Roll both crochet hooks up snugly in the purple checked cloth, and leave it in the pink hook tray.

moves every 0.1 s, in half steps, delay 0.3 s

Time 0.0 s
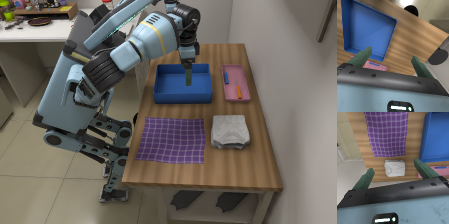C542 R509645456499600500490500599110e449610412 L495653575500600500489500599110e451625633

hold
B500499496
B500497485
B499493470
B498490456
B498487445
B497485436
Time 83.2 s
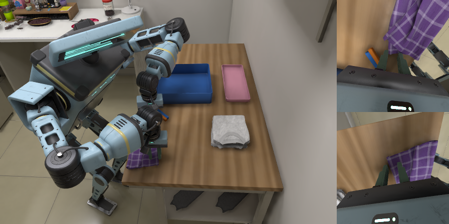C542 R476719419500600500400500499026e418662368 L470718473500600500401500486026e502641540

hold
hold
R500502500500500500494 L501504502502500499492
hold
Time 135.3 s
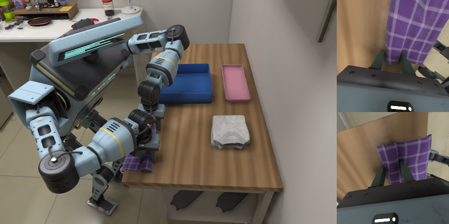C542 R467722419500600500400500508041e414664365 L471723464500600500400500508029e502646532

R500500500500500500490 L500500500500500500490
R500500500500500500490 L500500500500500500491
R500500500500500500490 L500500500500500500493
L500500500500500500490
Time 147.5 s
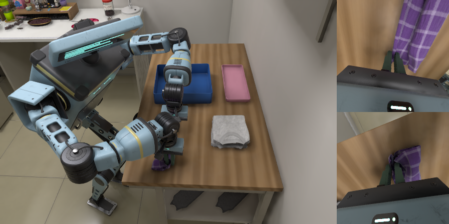C542 R491723415500600500401500514008e426665374 L497723461500600500400500509009e504651536

R502504499500500500495
hold
R500504497
hold
hold
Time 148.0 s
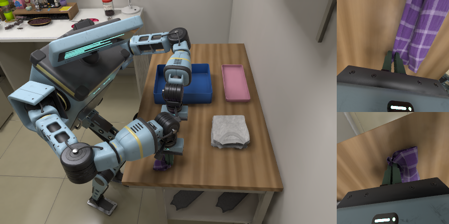C542 R491723415500600500401500514002e426665373 L497723461500600500400500509009e504651536

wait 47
R502494499 L500492500
R500484500e501484502 L502482499
R501484502 L500484497
hold
hold
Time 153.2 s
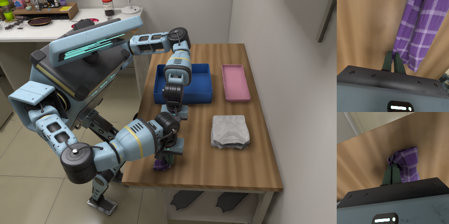C542 R491722415500600500401500514002e426665373 L497722461500600500400500509008e504651536

hold
hold
R490482500 L488478501
R480464500500498500500 L477458503
R471454502 L467446503e491464502
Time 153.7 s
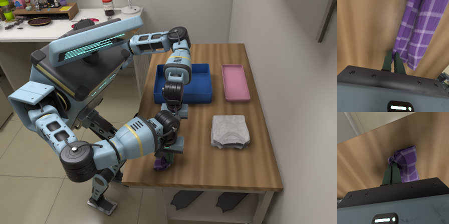C542 R491721415500600500401500514002e426663374 L497720460500600500400500509008e504650536

R467456503 L462448504e490464500
R462458504500498500500 L457450503e489464499
R457464503 L452456504
R452470504498498501500 L445464505
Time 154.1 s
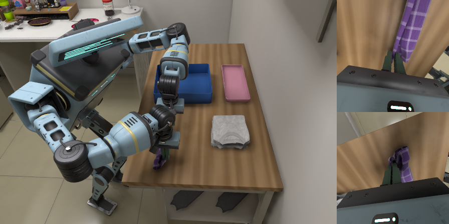C542 R486713415500600500401500513002e424660372 L491712461500600500400500509008e503645537

R450478504500498503500 L441474505
R445490505501498502500 L438488505
R445502505 L437502504
R445514505500498500500e464498480 L437516504
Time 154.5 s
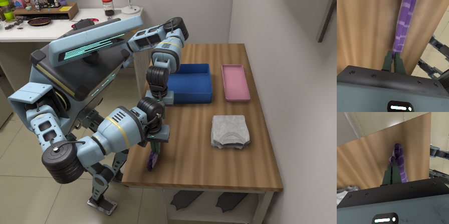C542 R477706416500600499401500512002e418657368 L481703462500600500400500509008e501639537

R448520505e465500481 L440524504
R451528502500498500500 L442534504
R454536503 L448540505
R457540503501498502500 L452546504
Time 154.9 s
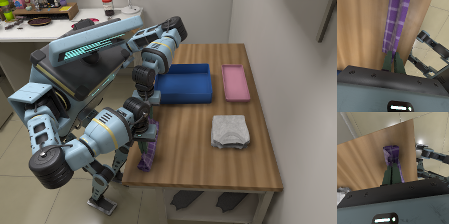C542 R465707417500600500401500510002e411656364 L467704463500600500400500508008e499636533

R462540504 L457548503500498500500
R468538502500498500500 L461546502
R474534502500498500520 L468540502500500500514e492508473
R484522502500498500500 L483524501
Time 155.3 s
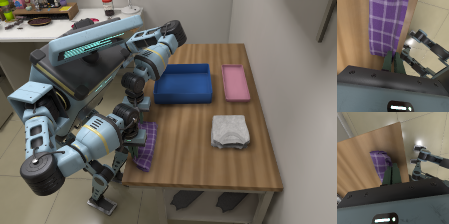C542 R455714418500600500400500509002e404660361 L456713464500600500400500508008e498638527

hold
L500500500
R502494499 L500496500
R502470496 L502478499
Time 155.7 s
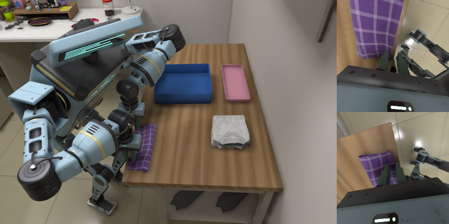C542 R450720418500600500400500508022e401664359 L450720464500600500400500508022e497640521

R503444490500500500528e492468499 L504460495500500500540
R509428470 L511452479500500500540
R518424445 L522456457500500500540
R524436423 L533472439500500500532
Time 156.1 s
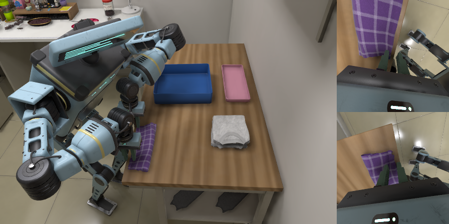C542 R451714417500600500400500508027e400660359 L451715464500600500400500508023e496638522

R530448411 L539486426
R532456407498500501500 L541494425
R531458410 L537496428
R525464425 L532498440500500500500
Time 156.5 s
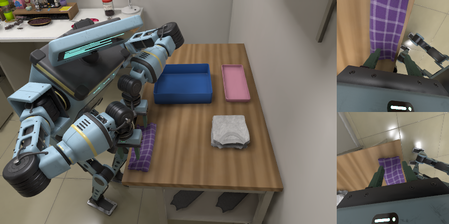C542 R456700402500600500400500508050e394656357 L457709452500600500400500508070e494638518

R520474444e496488501 L524498456
R512486470 L513498477
R504494492
hold
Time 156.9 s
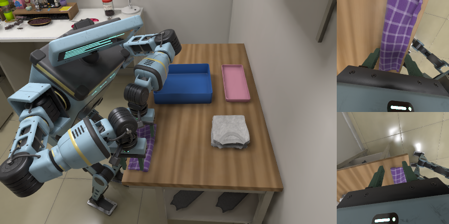C542 R461693387500600500400500508050e393655357 L464708440500600501400500508070e492641511

hold
hold
hold
L510518490500500500497
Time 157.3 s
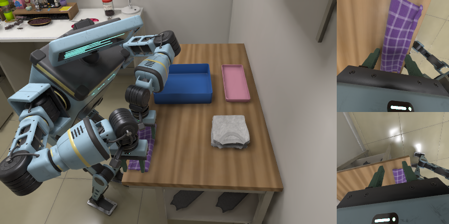C542 R462692385500600500400500508050e392654357 L465708438500600500400500508070e491642510

L517536479
L514552482
L505556491
R500500500 L503548498
L502532499
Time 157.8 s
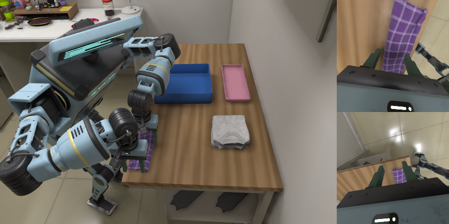C542 R462692385500600500400500508050e392654357 L467713435500600500400500508067e491644508

L500516500
hold
hold
L500500500500500500460
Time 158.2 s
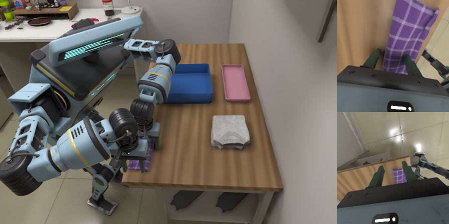C542 R462692385500600500400500508050e392654357 L467722434500600500400500508067e491650506

L500500500500500500460
L500500500500500500460
L500500500500500500460
L500500500500500500490
L500500500500500500490
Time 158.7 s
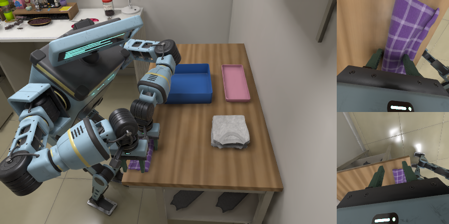C542 R462692385500600500400500508050e392654357 L467722434500600500400500508044e491650506

L500500500500500500491
L500500500500500500490
L500500500500500500492
L500500500500500500492
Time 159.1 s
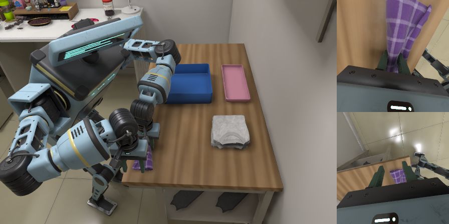C542 R462692385500600500400500508050e392654357 L467722434500600500400500508025e491650506

L500500500500500500492
hold
L500498500
L500486500e497484502
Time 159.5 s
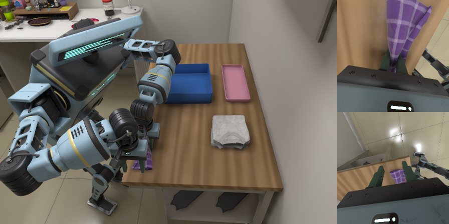C542 R462692385500600500400500508050e392654357 L467722434500600500400500508016e491650506

L500474500
L498478501
L500490500
hold
hold
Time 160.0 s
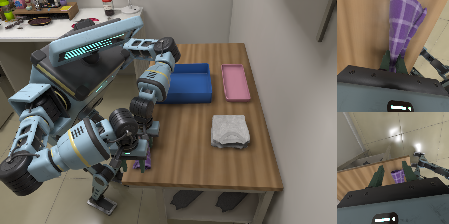C542 R462692385500600500400500508050e392654357 L467718435500600500400500508016e491647507

hold
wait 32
L505472506
L513440513
L519416518
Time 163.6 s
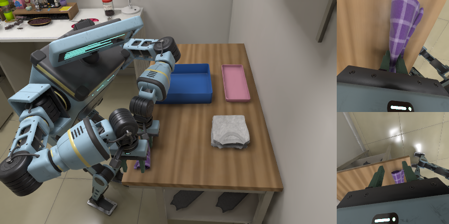C542 R462692385500600500400500508050e392654357 L467718434500600500400500508016e491647507

L522408521
L528408526500500497500
L537416535499500496500
L554438547501500494500
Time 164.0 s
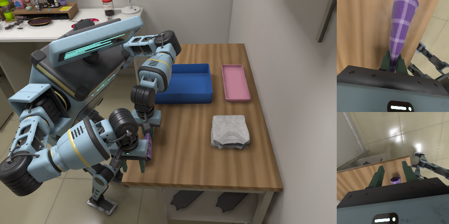C542 R462692385500600500400500508050e392654357 L471702438500600500400500508016e492639512

L568460558499498493500
L578482564500498490500e520484568
L580494564500500490500e520490571
L580500564500500490500
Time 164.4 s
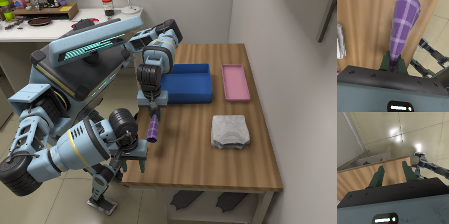C542 R462692385500600500400500508050e392654357 L480689446504600500400504508016e493634520

L582502566500498490500
L580500567500498490500
L580498567500500490500
L579500565501500489500
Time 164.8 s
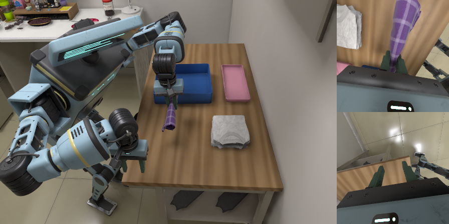C542 R462692385500600500400500508050e392654357 L497688460511599499401511507016e498632536

L580500564501500489500e502504562
L580500564500500490500e500504561
L582498566499498488500
L580498567499498488500
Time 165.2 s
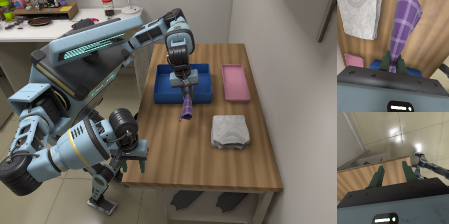C542 R462692385500600500400500508050e392654357 L515688474519598499402519507016e501634551

L579498565500500490500
L580500564500500490500
L580500564500498490500e494510545
L580500567498498491500
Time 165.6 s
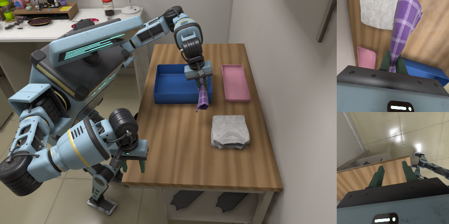C542 R462692385500600500400500508050e392654357 L532687489526596499404526506016e500636564

L579500565499500493500
L576504568
L574506569500500497500
L572512570
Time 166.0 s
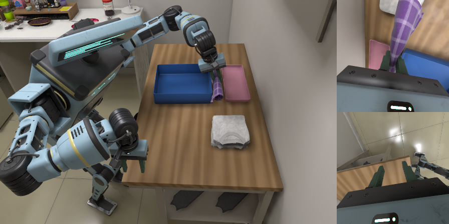C542 R462692385500600500400500508050e392654357 L550687503533595498406533505016e500639573

L571516572e499514516
L569518573
L568518571
L567520572
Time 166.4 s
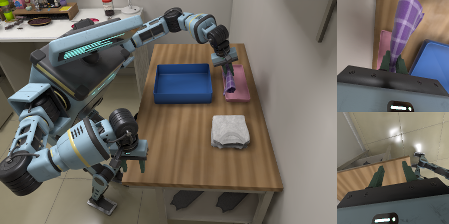C542 R462692385500600500400500508050e392654357 L566689518534594498406534506016e499644579

L565520571
L555518561
L544514547
L525506526
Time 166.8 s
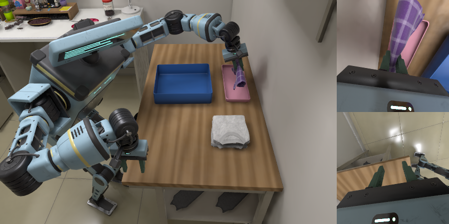C542 R462692385500600500400500508050e392654357 L580693534534594498406534506016e500648581

hold
hold
hold
hold
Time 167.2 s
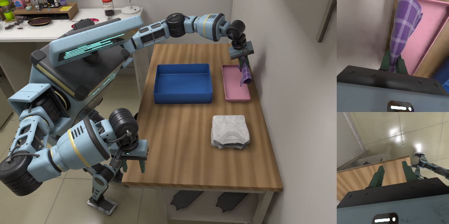C542 R462692385500600500400500508050e392654357 L588696542534594498406534506016e501651579

hold
hold
hold
hold
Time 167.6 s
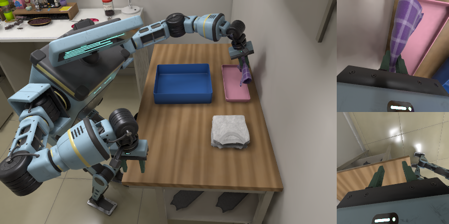C542 R462692385500600500400500508050e392654357 L588696542534594499406534506016e501651579

hold
hold
hold
hold
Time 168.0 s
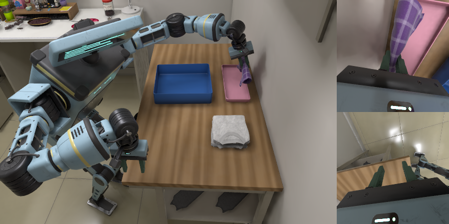C542 R462692385500600500400500508050e392654357 L588696542534594499406534506016e501651579

hold
L496522501
L490546500
L487558503500500503500
L484558502499500508500
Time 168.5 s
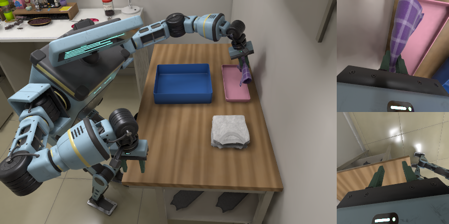C542 R462692385500600500400500508050e392654357 L588696542534594499406534506016e501651579

L477558500500500520500
L472556499502500532500
L464550500502500539500
L456542502502502539500
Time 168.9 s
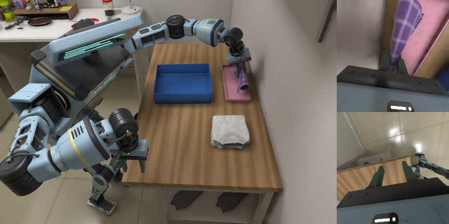C542 R462692385500600500400500508050e392654357 L586707542532595498405532505016e501655582

L457530503502502526500e504506489
L464520503501500514500
L480510503
L493504501
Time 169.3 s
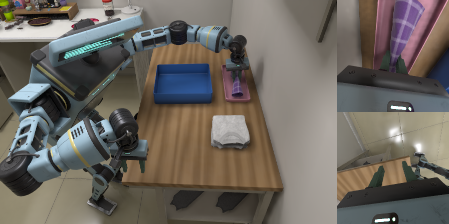C542 R462692385500600500400500508050e392654357 L578718543506600500400506506016e504660575

hold
hold
hold
hold
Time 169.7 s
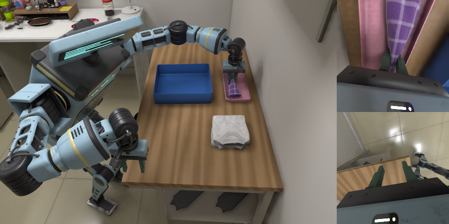C542 R462692385500600500400500508050e392654357 L573721543500600500400500506016e503660576

L500500500500500500528
hold
hold
hold
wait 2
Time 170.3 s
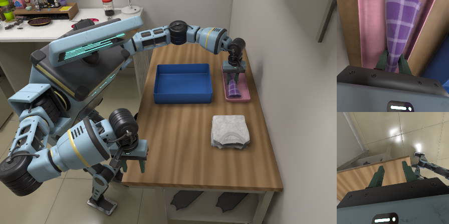C542 R462692385500600500400500508050e392654357 L573721543500600500400500506037e503660576

L500496500
L497472500
L495440496500500500531
L487414493
L479406489
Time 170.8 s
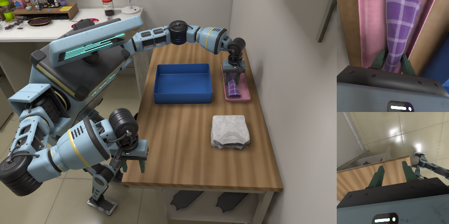C542 R462692385500600500400500508050e392654357 L573718543500600500400500506044e503659577

L477416490
L478438492
L487468493
L495490496
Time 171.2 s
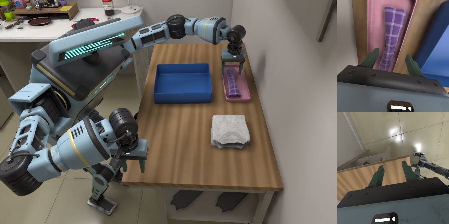C542 R462692385500600500400500508050e392654357 L570702541500600500400500506075e502653578

hold
hold
hold
hold
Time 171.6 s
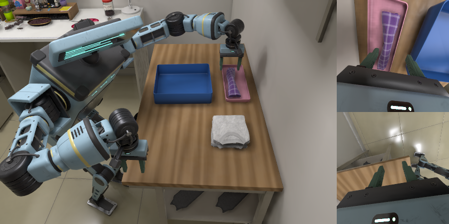C542 R462692385500600500400500508050e392654357 L567696540500600500400500506075e501649579

hold
hold
hold
hold
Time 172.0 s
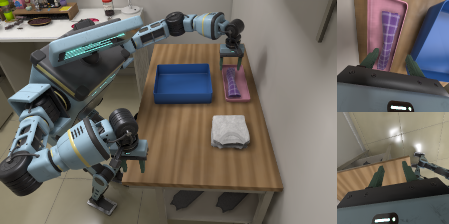C542 R462692385500600500400500508050e392654357 L567696540500600500400500506075e501649579

hold
hold
hold
hold
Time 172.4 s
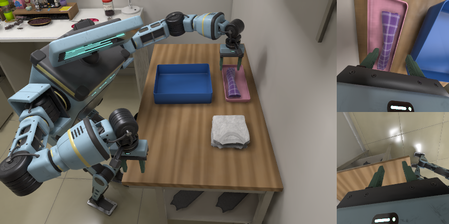C542 R462692385500600500400500508050e392654357 L567696540500600500400500506075e501649579

done
